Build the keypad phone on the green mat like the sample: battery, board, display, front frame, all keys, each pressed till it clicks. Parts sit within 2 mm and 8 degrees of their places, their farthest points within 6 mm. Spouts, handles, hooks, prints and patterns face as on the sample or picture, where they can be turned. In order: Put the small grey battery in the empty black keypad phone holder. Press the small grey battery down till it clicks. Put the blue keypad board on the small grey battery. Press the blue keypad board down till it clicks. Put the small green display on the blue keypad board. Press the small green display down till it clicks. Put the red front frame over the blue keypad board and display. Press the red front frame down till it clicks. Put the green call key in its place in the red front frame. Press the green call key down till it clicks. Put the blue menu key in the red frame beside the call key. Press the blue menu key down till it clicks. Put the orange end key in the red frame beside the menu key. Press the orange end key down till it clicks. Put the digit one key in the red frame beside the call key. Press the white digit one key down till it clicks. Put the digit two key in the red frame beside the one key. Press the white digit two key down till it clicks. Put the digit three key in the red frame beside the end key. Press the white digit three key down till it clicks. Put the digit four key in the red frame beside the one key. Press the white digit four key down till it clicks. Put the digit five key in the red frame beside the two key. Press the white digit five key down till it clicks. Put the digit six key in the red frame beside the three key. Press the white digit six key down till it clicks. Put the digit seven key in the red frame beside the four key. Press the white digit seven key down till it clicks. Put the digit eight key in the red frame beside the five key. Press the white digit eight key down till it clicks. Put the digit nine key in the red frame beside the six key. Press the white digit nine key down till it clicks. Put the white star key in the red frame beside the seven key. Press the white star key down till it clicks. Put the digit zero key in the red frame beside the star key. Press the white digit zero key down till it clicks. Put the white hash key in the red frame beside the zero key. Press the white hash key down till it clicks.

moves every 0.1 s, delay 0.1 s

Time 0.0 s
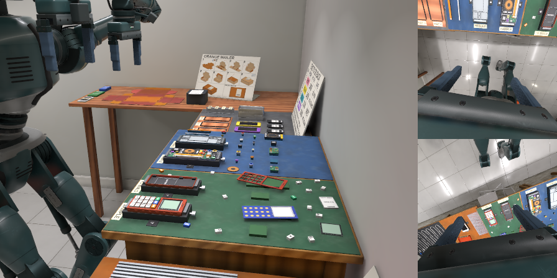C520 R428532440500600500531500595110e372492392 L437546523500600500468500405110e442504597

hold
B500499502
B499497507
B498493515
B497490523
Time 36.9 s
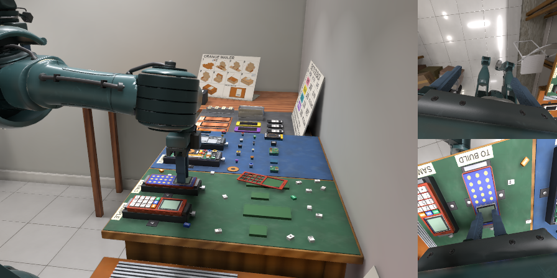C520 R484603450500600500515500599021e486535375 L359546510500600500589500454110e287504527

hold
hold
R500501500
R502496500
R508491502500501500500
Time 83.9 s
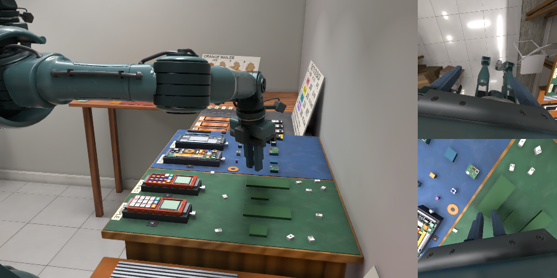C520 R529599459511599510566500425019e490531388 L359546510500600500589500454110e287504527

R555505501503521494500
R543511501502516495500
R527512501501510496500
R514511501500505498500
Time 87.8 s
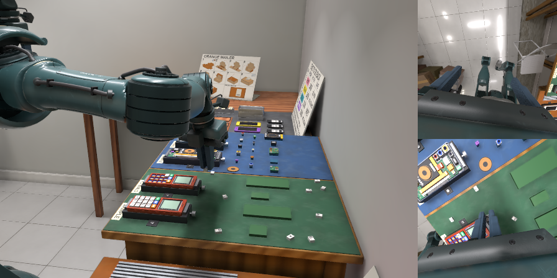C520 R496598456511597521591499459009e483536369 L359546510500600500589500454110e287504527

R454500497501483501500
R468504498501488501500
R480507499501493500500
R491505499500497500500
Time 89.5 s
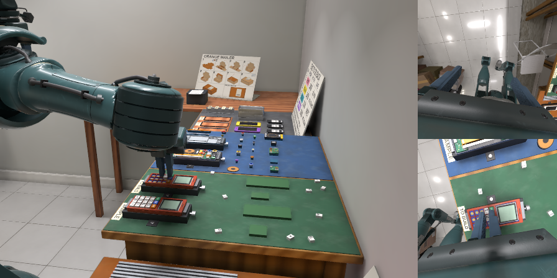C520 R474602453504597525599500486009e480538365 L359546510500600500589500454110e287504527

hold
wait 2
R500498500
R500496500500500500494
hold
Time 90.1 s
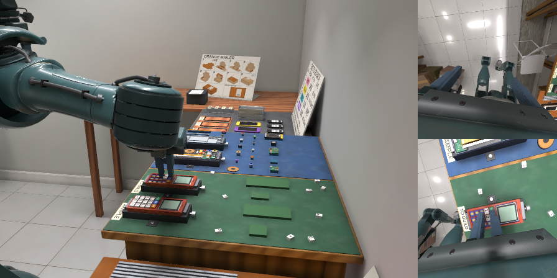C520 R474602454504597526599500486013e480538365 L359546510500600500589500454110e287504527

hold
hold
hold
R500502500
R500505500
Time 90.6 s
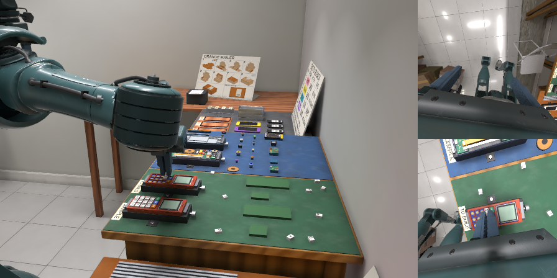C520 R474601454504597526599500486004e480538365 L359546510500600500589500454110e287504527

R500507501
R500508501
R500509501
R500510501500500501500
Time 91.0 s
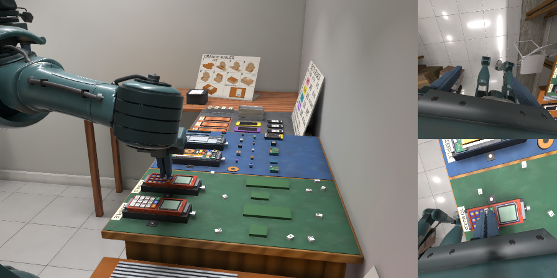C520 R474602454504597526599499486004e481537365 L359546510500600500589500454110e287504527

R500511501
hold
hold
R500510501
R500509501
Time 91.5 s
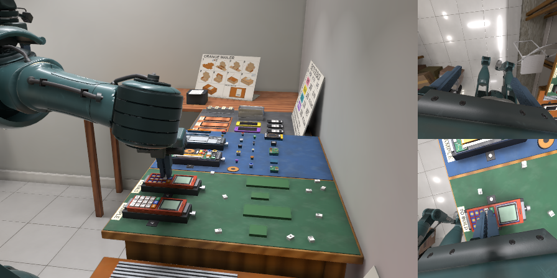C520 R474602453504597526599499486004e481537365 L359546510500600500589500454110e287504527

R501503500
R502497499500502501500
R509492497498508501500
R518489494496515501518
R531493490494525502500
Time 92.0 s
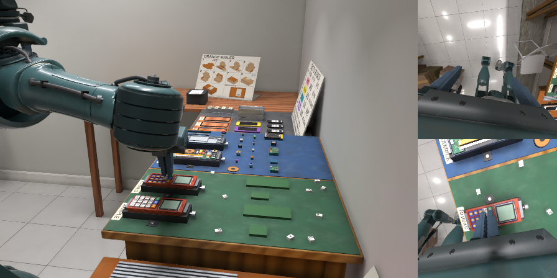C520 R475601453504597525599500484004e480538365 L359546510500600500589500454110e287504527

R542499485492535504500
R547502480490541506500
R548503478491543507500
R543508481493540506500
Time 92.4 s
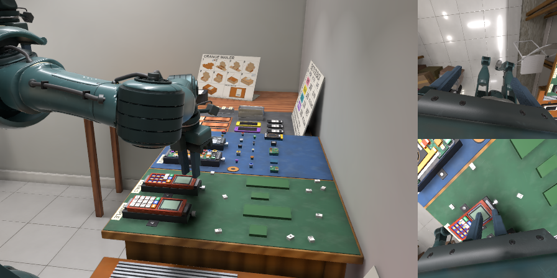C520 R492599447506599510577501437022e481537367 L359546510500600500589500454110e287504527

R536513485496534505500
R526513489498524503500
R515511493499514502500
R507507497499507500500
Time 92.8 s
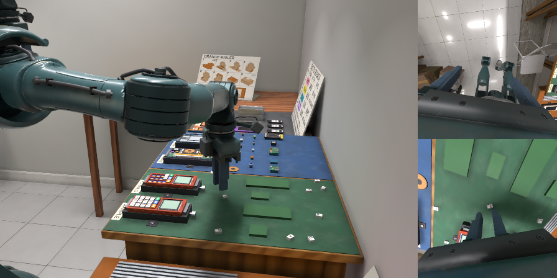C520 R508603440500600501537501407022e483536369 L359546510500600500589500454110e287504527

R502503500
R500502500
hold
hold
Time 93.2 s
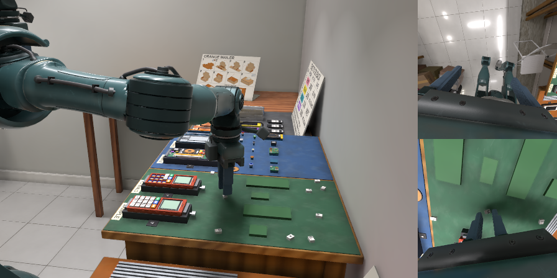C520 R510605439500600500530500405022e483536370 L359546510500600500589500454110e287504527

hold
R500502500
R500505500
R500507500
R501507500
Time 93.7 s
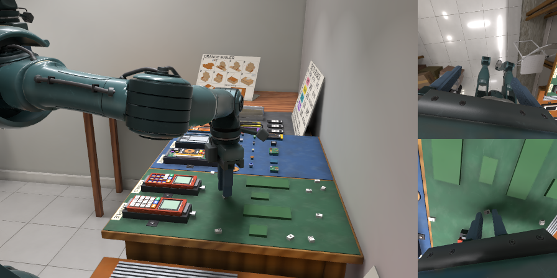C520 R510607439500600500531500405022e483536370 L359546510500600500589500454110e287504527

R500505500500501500500
R500504500
hold
hold
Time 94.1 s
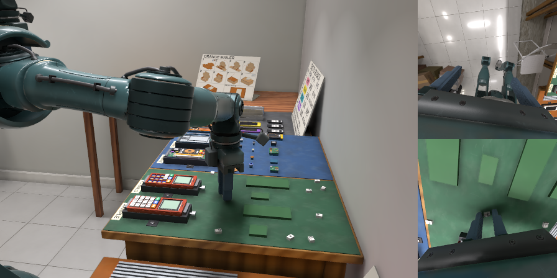C520 R510609439500600500530500405022e484536371 L359546510500600500589500454110e287504527

R500500500500500500488
hold
hold
hold
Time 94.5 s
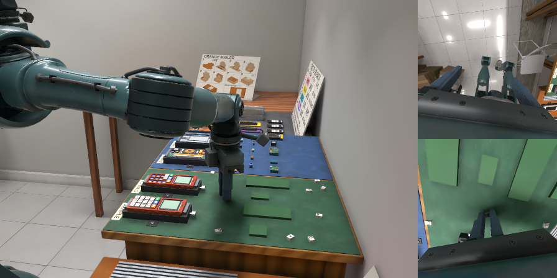C520 R510609439500600500530500405013e484536371 L359546510500600500589500454110e287504527

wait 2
R499494501500497500500
R497486501500493500500
R492478502500484500500
R488475503500475500500
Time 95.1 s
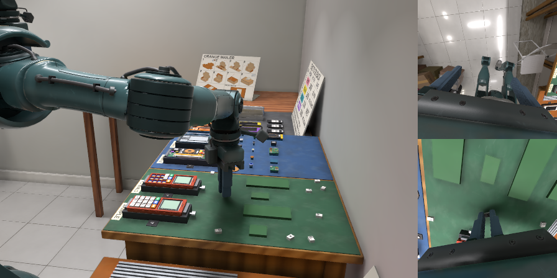C520 R510606440500600500535500406013e483535370 L359546510500600500589500454110e287504527

R483481504500464500500
R479491505500457501500
R477497505500454501500
R477499506500452500500
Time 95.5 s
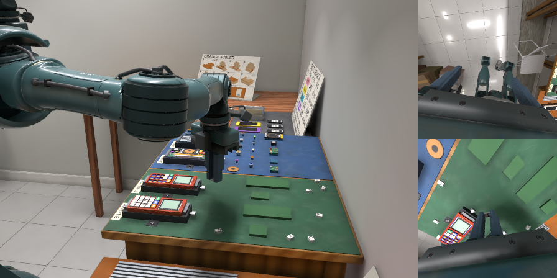C520 R504599441500600500570500429013e482535368 L359546510500600500589500454110e287504527

R477500505500452500500
R477500506500453500500
R477500506500452500500
R477500505500453501500
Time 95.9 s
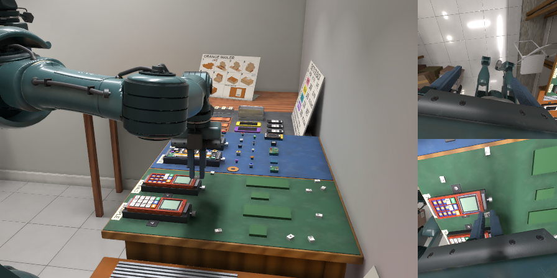C520 R493598443500600500600500493013e483535369 L359546510500600500589500454110e287504527

R477500505500452501500
R477500506500452500500
R478500506501453500500
R478500505501455500500
